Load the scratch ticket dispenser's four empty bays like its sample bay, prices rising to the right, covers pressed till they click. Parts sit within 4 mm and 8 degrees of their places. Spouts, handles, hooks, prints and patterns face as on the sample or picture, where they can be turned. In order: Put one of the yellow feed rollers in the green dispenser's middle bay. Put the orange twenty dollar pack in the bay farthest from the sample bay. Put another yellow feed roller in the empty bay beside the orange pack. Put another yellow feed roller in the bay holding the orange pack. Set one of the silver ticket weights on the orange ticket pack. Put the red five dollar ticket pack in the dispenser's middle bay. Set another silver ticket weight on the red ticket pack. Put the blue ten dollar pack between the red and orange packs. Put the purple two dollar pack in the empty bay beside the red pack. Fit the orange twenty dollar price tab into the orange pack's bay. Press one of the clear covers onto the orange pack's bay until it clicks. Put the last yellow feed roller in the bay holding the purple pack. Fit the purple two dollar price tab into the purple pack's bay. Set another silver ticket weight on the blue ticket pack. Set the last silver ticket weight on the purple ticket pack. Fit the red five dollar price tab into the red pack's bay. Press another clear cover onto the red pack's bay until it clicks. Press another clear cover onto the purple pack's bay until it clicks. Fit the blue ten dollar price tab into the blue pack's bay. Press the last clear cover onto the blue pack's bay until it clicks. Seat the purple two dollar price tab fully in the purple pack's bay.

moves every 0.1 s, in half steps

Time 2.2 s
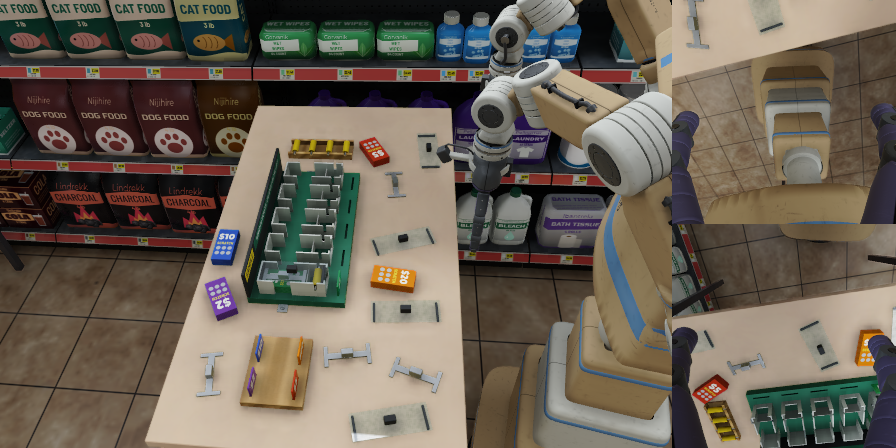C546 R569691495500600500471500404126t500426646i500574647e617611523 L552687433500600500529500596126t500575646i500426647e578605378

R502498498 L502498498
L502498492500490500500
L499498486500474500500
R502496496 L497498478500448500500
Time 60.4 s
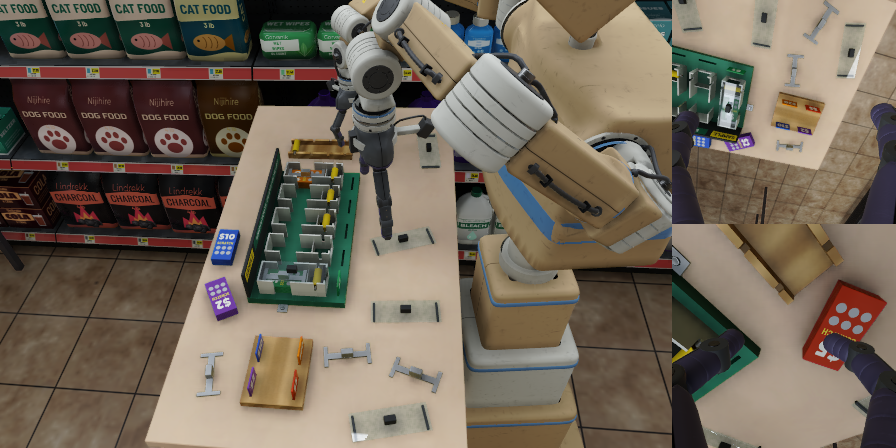C546 R496740562501599488580506560060t500462646i500538646e537639582 L504658416500600500520500402126t500575646i500426647e533586370

R574520562491556478500
R555512543495534486500
R533506524498516492500
R517502509500506496500
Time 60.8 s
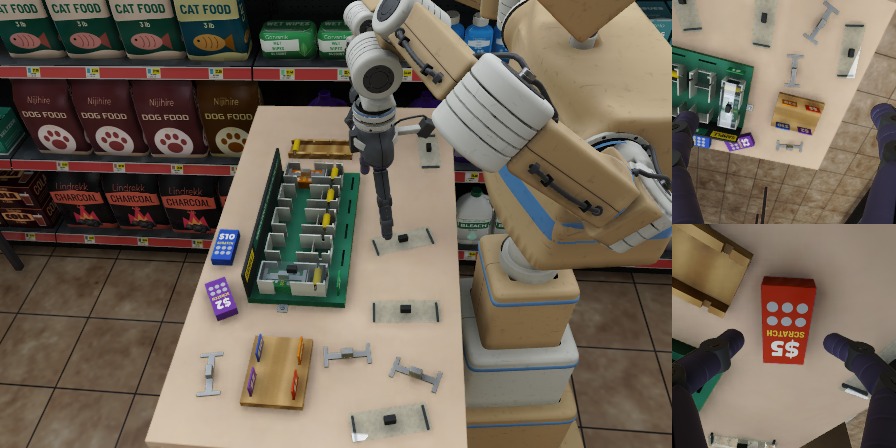C546 R505743570506598484591501541060t500462646i500538646e545641587 L504658416500600500520500402126t500575646i500426647e533586370

hold
hold
hold
R509508481
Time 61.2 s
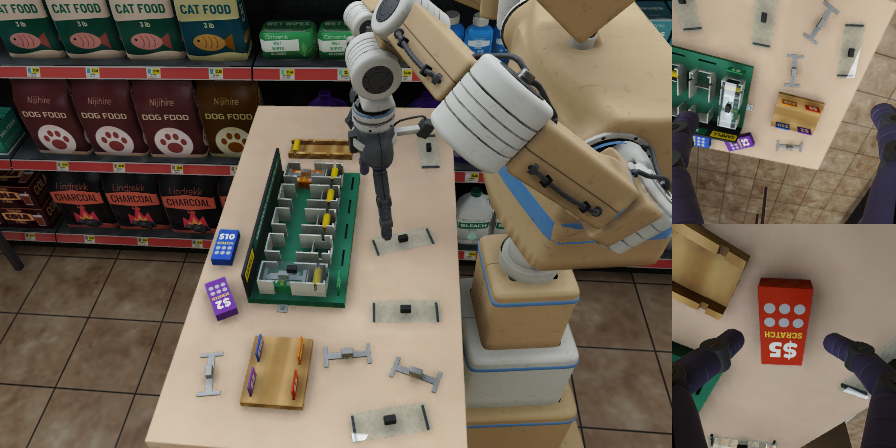C546 R506743570507598484592500540060t500462646i500538646e545641587 L504658416500600500520500402126t500575646i500426647e533586370

R516524467
R516538467
R511542477
R505540488
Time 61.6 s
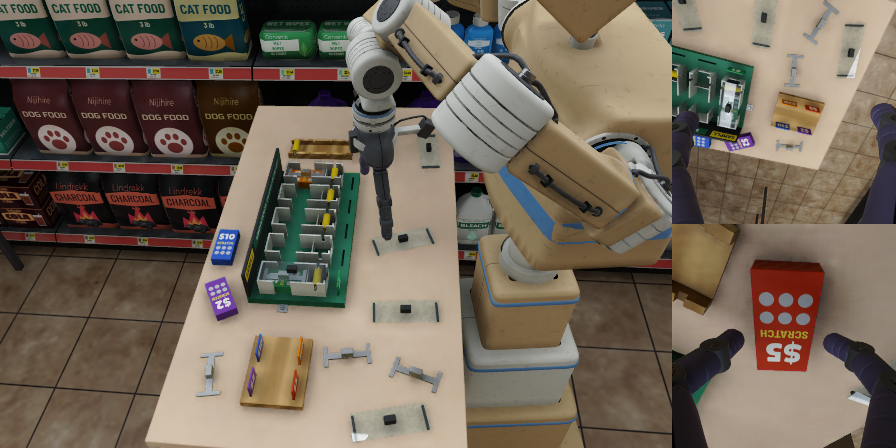C546 R508751565507598484592500540060t500462646i500538646e543645585 L504658416500600500520500402126t500575646i500426647e533586370

R504532496502502502500
R502518498
hold
hold
R502496500
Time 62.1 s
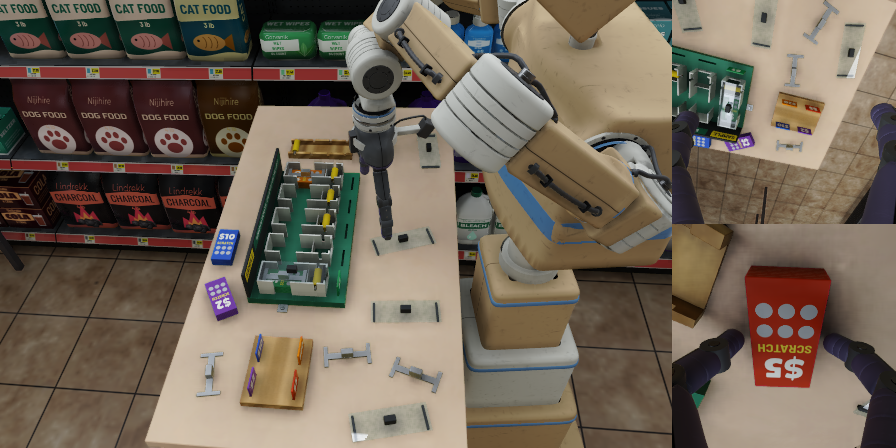C546 R508756565507599485592500539060t500462646i500538646e542647584 L504658416500600500520500402126t500575646i500426647e533586370

Rt500505500i500495500
hold
Ri500495500
Rt500505500i500495500
Rt500505500i500495500
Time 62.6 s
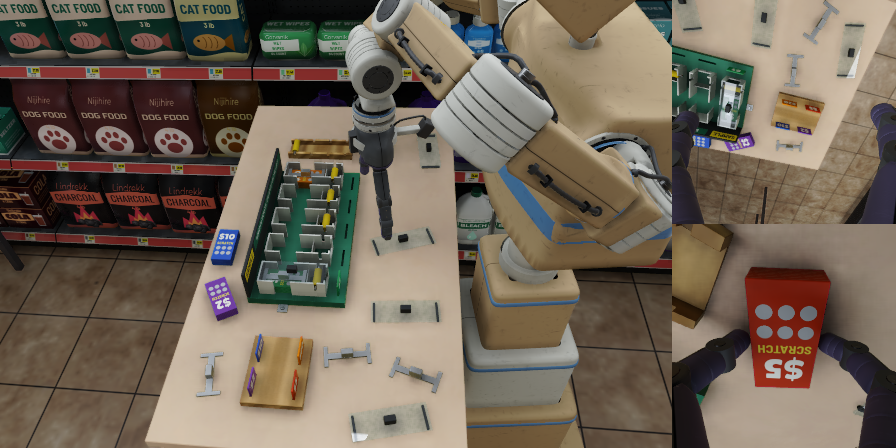C546 R508756565506599485592500539050t500467646i500533647e542647584 L504658416500600500520500402126t500575646i500426647e533586370

Ri500495500
Rt500499500i500499500
Rt500505499i500491498
Rt500512497i500482495
Rt500518495i500475492
R502492498
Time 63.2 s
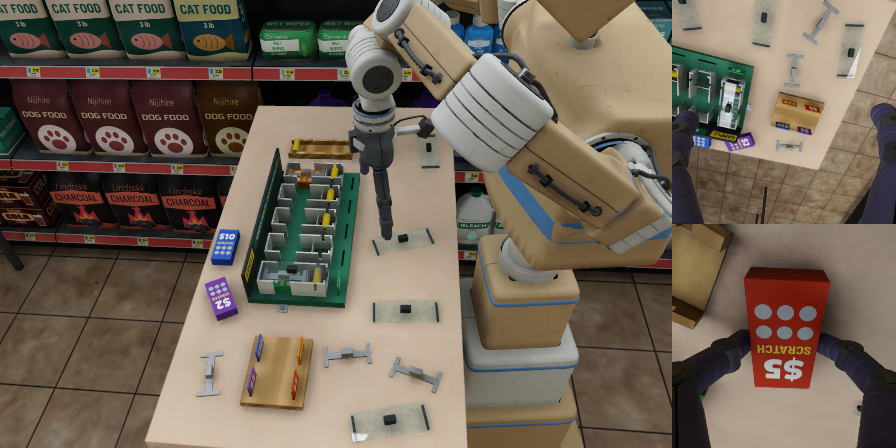C546 R508756565506599485592500539043t500470646i500529646e542647584 L504658416500600500520500402126t500575646i500426647e533586370

R502472498t500518495i500476493
R500448492500504500500
R482426467502522500500
R463416440506544498500t500517495i500475492
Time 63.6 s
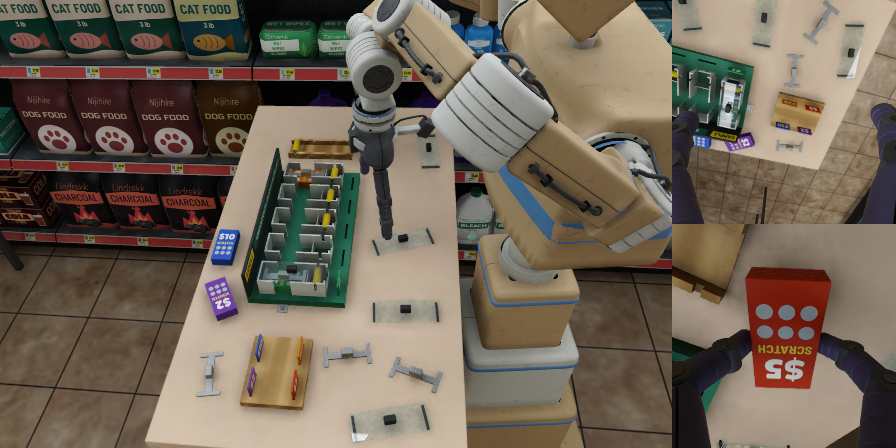C546 R505745561505599485596500530042t500471645i500530646e544643586 L504658416500600500520500402126t500575646i500426647e533586370

R445424413508566498500
R438444399508580498500
R434464396508590498500e426498440
R436480397506594500500e424502430
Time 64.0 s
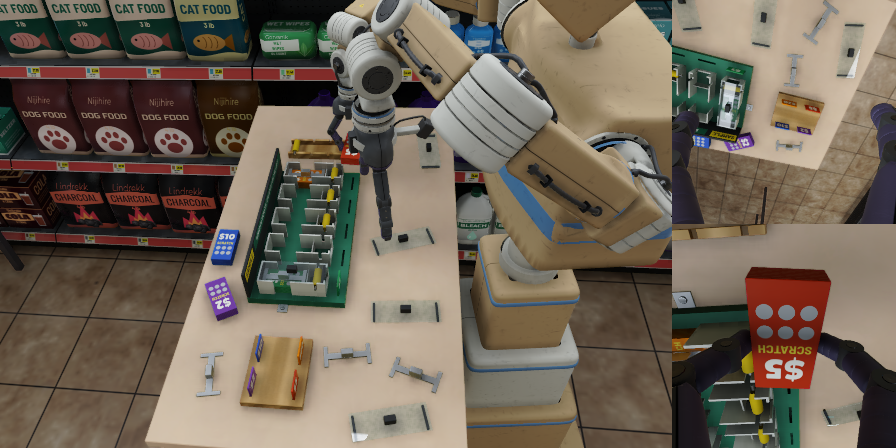C546 R494735544500599490598498481042t500471645i500530646e533641578 L504658416500600500520500402126t500575646i500426647e533586370

R436488399504598502500
R436490399502600504500
R436492399500598506500
R436492397498598506500
